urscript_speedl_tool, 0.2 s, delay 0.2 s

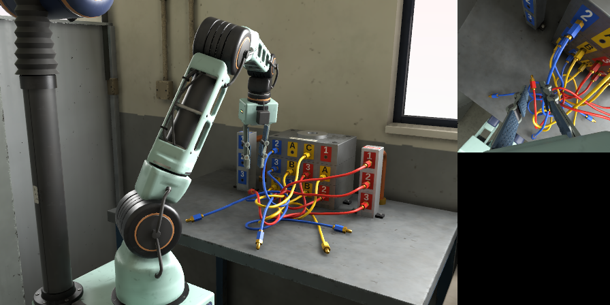R 75 310 1233, -5 98 17, 95 -1 30, 30. Base. Camera 474, 0 23 97, 100 0 0

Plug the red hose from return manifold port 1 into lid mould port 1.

speedl(in_tool([-0.022, -0.037, 0.058, -0.05, -0.45, 0.22]), a=5)
rq_move(200)
set_base([0.000, 0.000, 0.00])
